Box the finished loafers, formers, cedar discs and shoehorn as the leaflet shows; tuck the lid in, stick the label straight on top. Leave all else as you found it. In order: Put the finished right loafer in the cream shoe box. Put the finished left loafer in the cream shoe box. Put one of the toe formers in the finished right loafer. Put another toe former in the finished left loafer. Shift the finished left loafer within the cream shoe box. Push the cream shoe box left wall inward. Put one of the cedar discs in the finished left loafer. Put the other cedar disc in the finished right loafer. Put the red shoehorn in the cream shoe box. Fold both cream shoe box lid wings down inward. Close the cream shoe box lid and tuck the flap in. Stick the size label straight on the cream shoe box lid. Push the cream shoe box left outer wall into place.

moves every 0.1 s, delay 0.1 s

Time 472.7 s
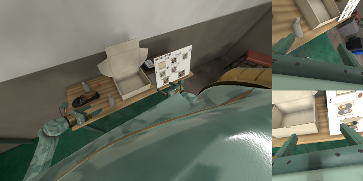C560 R552648346457549576586498551110e589597237 L434641300552554566585457468110e412605192 E470560

hold
L500499500
L499497501500499498500
L499494503500497496500e497499500
L498491505501496494500e495498500
L497486507501494491500e494497500
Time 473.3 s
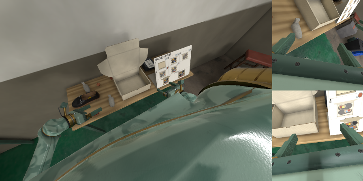C560 R552648346457549576586498551110e589597237 L434640300553553567584455470110e412605192 E470560

L496483508501493488500e493496499
L495479509501491486500e492495499
L492475510501489483500e490495499
L490473511501489480500e489494499
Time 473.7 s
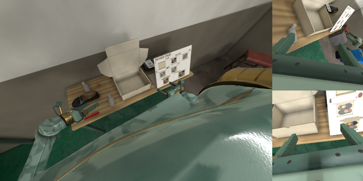C560 R552648346457549576586498551110e589597237 L432633304553543573578441478110e409603192 E470560

L486470512500488477500e488493500
L483467513499486473500e487492499
L479465512498485470500e486491499
L474465512498484468500e485489498
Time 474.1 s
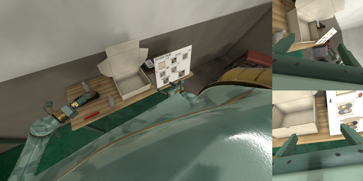C560 R552648346457549576586498551110e589597237 L426620309550525583555417492110e403600192 E470560

L470466511497483466500e485488498
L465468510496483463500e485488498
L461471509496483461500e485487498
L457474507495482459500e485487498
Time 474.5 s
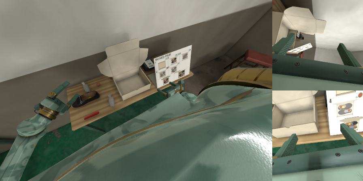C560 R552648346457549576586498551110e589597237 L412605314535507593505400506110e396595191 E470560

L454479505494481457500e486486497
L452485502494480456500
L451492499493480456500
L451498496493479455500
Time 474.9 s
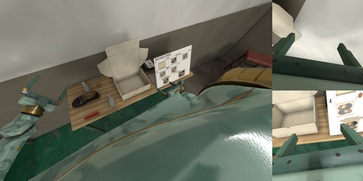C560 R552648346457549576586498551110e589597237 L391596317508502600441420507110e389588190 E470560

L452504491492478454500
L456510487492477456500
L459515483492476456500
L465519479492475457500e489482495
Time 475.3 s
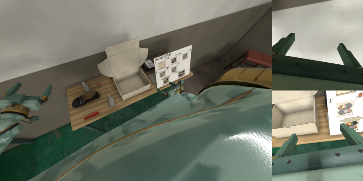C560 R552648346457549576586498551110e589597237 L370598313481518596404476485110e382579188 E470560

L471522475491475460500e489480495
L476523471490474462500e490480495
L482522468490474464500e491480496
L488519468490475467500e492480496
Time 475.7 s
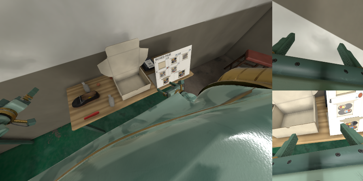C560 R552648346457549576586498551110e589597237 L356607302465548581420530448110e378571186 E470560

L492516468490476470500e493481497
L496513467490477473500e494483497
L500511467490478476500e494482496
L504508468490479478500
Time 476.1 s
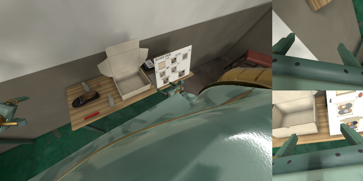C560 R552648346457549576586498551110e589597238 L352615287467575558466548419110e375562184 E470560

L506505470490480480500
L507503473491483482500
L508501475491485485500
L508500478492486487500
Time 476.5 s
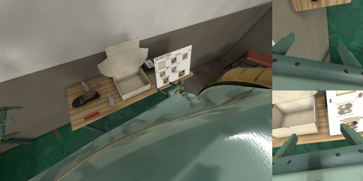C560 R552648346457549576586498551110e589597237 L355617273478590537506539408110e373556181 E470560

L508499481493488489500
L507498484494491491500
L506498487495493493500
L505499491496495494500
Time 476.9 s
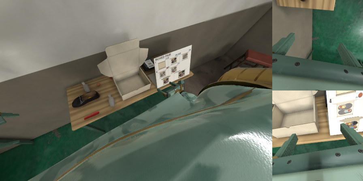C560 R552648346457549576586498551110e589597237 L358617264488596524529526408110e373552180 E470560

L503499495498497496500
L501499498
hold
hold
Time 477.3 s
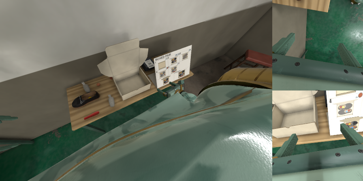C560 R552648346457549576586498551110e589597237 L359616261493598520536521409110e372551180 E470560

hold
R498499501501499499500
R493498504502496498500
R486496508504491496500e501504512
R479494512506487493500e500507517
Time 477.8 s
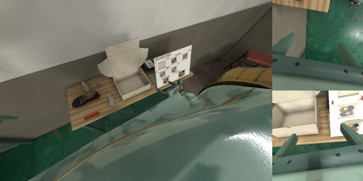C560 R550647348454548575584495554110e589597239 L359616261493598520536521409110e372551180 E470560

R471492516509483490500e501508524
R466489517512478487500e502508529
R462486519515474485500e502507535
R460483520518471483500e502506541
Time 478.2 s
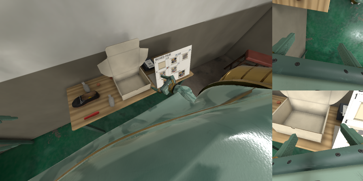C560 R536643355442546567561471574110e589600249 L359616261493598520536521409110e372551180 E470560

R459479521523468480500e502504546
R460476521526466478500e502500550
R463473520530464477500e502496553
R468471519533461476500e502491555
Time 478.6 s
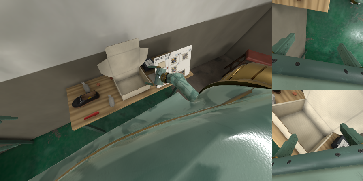C560 R518634364427546550507432573110e590602269 L359616261493598520536521409110e372551180 E470560

R474470520536460475500e502485556
R482468521539460474500e502479555
R491467521540460473500
R499465522540459472500
